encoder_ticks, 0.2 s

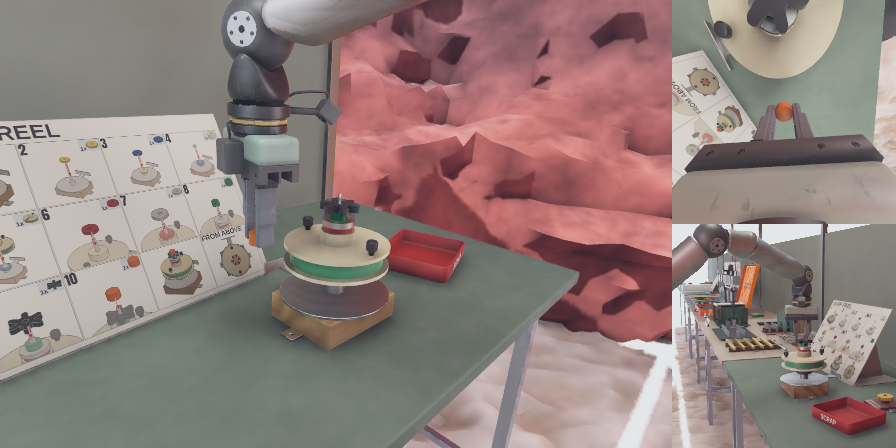R joints 7 45 32 74 -24 68 -50, 648 126 146, 0 0 -100, -97 23 0, 24. Torso joints 478. Camera 243 425 333, 64 -69 -32, -72 -69 6
2128,2561,2415,2888,1776,2821,1474,24,478

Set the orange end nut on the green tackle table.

2054,2599,2332,2885,1810,2758,1767,0,478
